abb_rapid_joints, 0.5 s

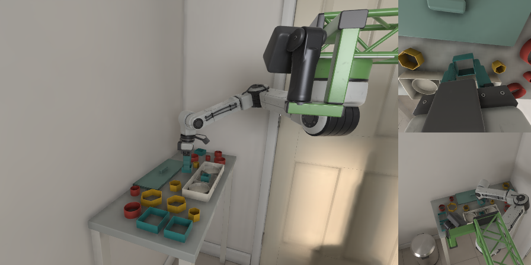R joints 63 96 -108 109 90 -70 31, 822 -160 49, 0 0 -100, 25 -97 0, 45. Torso joints 353. Camera 509 640 434, 30 -92 -25, -95 -32 4
MoveAbsJ [62.6,96.4,-108.5,109.5,90.0,-70.3,31.5], vmax, fine, tool0;
g_MoveTo 45.3;
Set_torso [352.9];

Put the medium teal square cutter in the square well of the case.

MoveAbsJ [70.7,102.5,-105.0,127.5,91.3,-70.7,49.2], vmax, fine, tool0;
g_MoveTo 42.3;
Set_torso [351.8];
